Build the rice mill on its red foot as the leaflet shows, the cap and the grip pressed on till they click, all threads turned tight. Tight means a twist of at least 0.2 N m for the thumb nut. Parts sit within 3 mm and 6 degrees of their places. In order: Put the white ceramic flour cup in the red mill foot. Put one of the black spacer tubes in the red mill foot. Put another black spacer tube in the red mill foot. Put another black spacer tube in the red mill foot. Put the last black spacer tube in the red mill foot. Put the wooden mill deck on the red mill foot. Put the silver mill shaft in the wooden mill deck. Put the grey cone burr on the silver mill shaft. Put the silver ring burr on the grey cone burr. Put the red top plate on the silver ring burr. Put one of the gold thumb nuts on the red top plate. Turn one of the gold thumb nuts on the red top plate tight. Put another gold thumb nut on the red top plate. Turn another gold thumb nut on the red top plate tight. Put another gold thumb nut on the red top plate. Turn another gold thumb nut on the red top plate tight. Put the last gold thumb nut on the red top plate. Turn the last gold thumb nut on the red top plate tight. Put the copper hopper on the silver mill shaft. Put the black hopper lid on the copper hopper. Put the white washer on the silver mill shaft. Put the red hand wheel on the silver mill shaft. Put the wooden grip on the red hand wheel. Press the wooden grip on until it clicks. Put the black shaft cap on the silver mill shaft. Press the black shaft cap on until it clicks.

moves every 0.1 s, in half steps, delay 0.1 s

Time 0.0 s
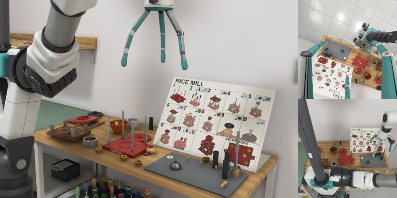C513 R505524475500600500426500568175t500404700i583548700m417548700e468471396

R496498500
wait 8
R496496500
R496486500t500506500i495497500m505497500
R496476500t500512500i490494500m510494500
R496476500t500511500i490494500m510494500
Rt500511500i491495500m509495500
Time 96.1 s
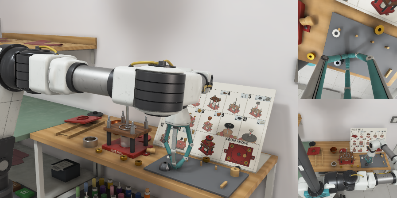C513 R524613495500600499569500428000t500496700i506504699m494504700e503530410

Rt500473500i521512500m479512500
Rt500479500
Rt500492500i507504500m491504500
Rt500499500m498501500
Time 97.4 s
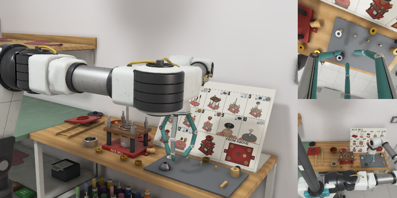C513 R524602495500600500569500428050t500469700i527516699m473516700e503530409

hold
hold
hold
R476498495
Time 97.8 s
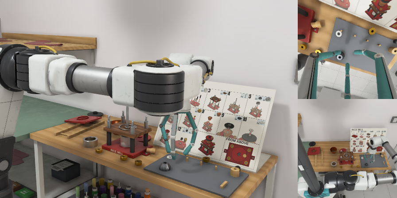C513 R524601495500600500569500428050t500469700i527516699m473516700e503530409

R457498490
R445498487
R447496489
R462498492
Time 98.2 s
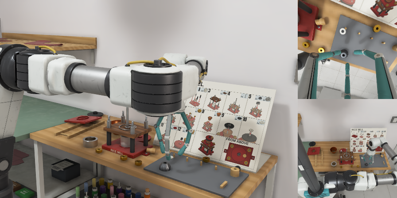C513 R517601494500600500569500428050t500469700i527516699m473516700e501529407

hold
hold
hold
hold
R494520498
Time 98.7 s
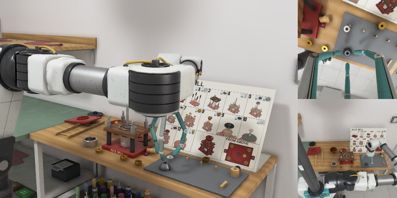C513 R515602493500600500569500428050t500469700i527516699m473516700e501529406

R494544498502498498500
R494560498
R494560498
R496540500500500500500
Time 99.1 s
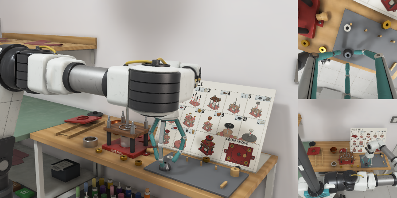C513 R514610493500600500570500429050t500469700i527516699m473516700e500529406

R496522500
hold
Rt500503500i498498500m502498500
Rt500505500i496497500m504497500
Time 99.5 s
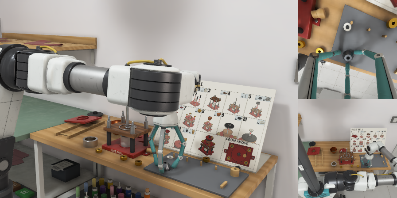C513 R514613493500600500570500428049t500470700i527516699m473516700e501529406

Rt500505500m504497500
Rt500505500i496498500m504497500
Rt500505500i496498500m505497500
Rt500505500i496498500
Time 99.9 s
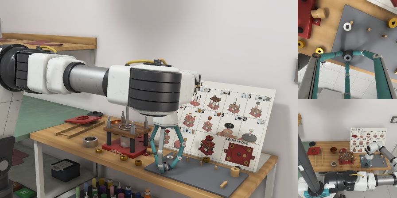C513 R514613493500600500570500428039t500476700i523513699m476514700e501529406

Rt500501500i501500500m505497500
Rt500499500m505497500
Rm505497500
Rm505497500
